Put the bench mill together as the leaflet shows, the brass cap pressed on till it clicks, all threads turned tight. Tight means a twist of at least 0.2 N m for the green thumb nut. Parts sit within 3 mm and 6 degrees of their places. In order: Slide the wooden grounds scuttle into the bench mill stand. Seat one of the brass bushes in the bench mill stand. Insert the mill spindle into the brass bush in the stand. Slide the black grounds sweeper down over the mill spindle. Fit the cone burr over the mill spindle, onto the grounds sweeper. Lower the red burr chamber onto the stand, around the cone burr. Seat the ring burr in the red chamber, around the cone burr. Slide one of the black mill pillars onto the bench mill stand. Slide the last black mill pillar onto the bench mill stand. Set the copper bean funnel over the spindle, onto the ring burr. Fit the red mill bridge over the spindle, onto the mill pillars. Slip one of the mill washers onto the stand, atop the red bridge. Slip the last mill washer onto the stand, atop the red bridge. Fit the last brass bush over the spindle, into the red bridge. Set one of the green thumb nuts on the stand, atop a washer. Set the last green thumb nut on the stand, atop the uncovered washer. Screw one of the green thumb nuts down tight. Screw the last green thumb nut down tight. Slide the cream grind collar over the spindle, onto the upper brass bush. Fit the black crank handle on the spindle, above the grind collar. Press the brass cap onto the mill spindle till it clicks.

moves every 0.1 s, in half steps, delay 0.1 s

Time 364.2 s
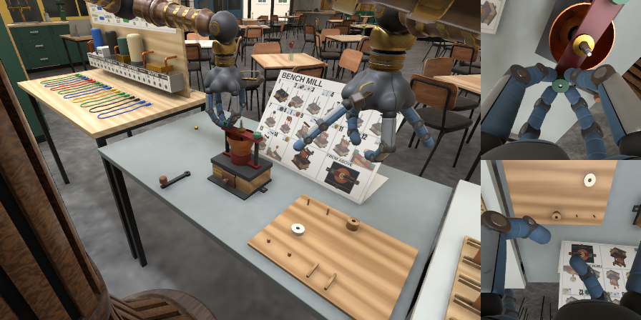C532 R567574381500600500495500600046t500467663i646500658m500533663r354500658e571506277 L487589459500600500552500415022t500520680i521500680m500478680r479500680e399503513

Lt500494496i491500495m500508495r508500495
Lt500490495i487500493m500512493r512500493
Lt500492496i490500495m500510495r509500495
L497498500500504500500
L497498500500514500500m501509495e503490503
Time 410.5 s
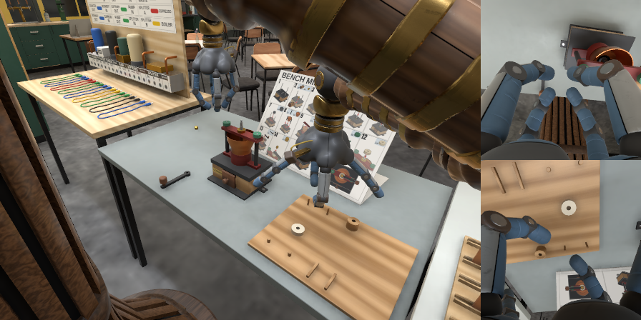C532 R543610382500600500517500599046t500467663i646500658m500533663r354500658e561532280 L477577468501600500596499529033t500527678i527500679m500474679r474500679e398452513

R476588500500506500500 L465498524500448500500e460498503
R484574501 L466496525500448500500e462498502
R492556500501502499500 L466496525500450500500e463498501
R496532498 L466498525499450501500e462498502
L465498524499448501500e463500501
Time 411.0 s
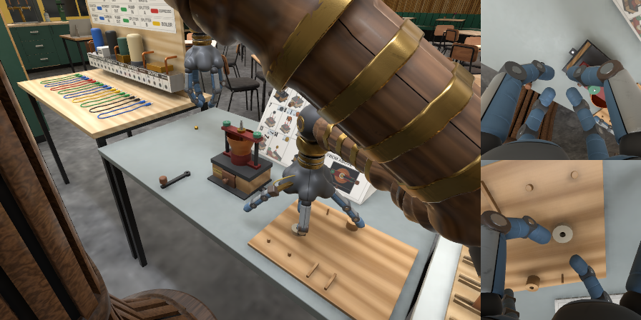C532 R539630382500600500521500598046t500467663i646500658m500533663r354500658e556541281 L468576475501600500571499571033t500527678i527500679m500474679r474500679e386451514

L466498525500448500500e460498501
L468498524500450500500e466498498
L468498524501450501500
L466496525501448501500
L466496525500448500500
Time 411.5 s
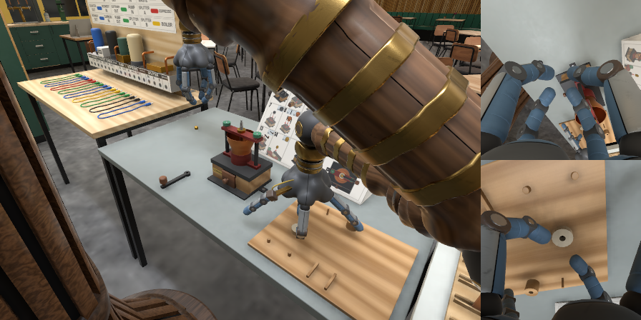C532 R539630382500600500521500598046t500467663i646500658m500533663r354500658e556541281 L459576482500600500528500596033t500527678i527500679m500474679r474500679e375450513

L466496522500448500500
L466498522500450500500e466496495
L466498525500450500500e469492493
L466498525500448500500
L468496524500448500500
